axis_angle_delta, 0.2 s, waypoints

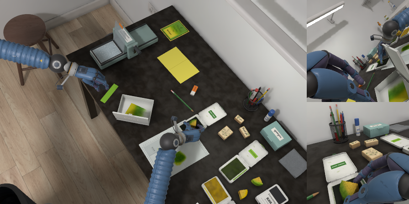R 1072 -53 40, 52 53 -67, 72 -70 0, 33, tips 16 7 144, 15 75 142, 6 35 80, -9 32 71. L 767 295 183, 38 -37 -85, -60 60 -53, 22, tips 16 -15 145, 15 -69 142, 6 -34 79, -9 -31 70. Camera 471 -495 1568, 29 38 -88, 83 -55 4

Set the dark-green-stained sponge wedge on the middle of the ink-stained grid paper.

right position: 0.1 0.0 -0.2; gripper: 2.9; thumb: -0.1 0.3 0.0; index: 0.0 -0.4 0.0; middle: 0.0 -0.1 0.0; ring: 0.1 0.0 0.0
left position: 0.0 0.0 0.1; rotation: 0.56 -0.79 -0.23 0.1; gripper: 2.2; thumb: -0.1 0.1 0.0; middle: 0.0 0.0 0.1; ring: 0.0 -0.1 0.0
